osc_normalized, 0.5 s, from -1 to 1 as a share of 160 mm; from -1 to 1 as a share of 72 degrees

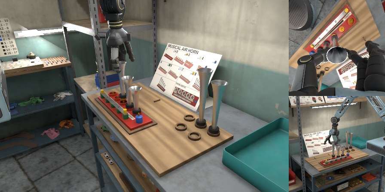R 630 288 239, 6 6 -100, 72 69 8, 33, tips 0 -30 175, 30 95 177, 0 26 177, -30 103 174. Base. Camera 210 -593 523, 48 77 -42, 84 -54 -4

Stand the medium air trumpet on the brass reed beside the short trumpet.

[-0.004, -0.002, -0.020, 0.000, 0.000, 0.000, 0.77, 0.000, 0.000, 0.000, 0.000, 0.000, 0.000, 0.000, 0.000, 0.000, 0.000, 0.000, 0.000, 0.000, 0.000, 0.000]
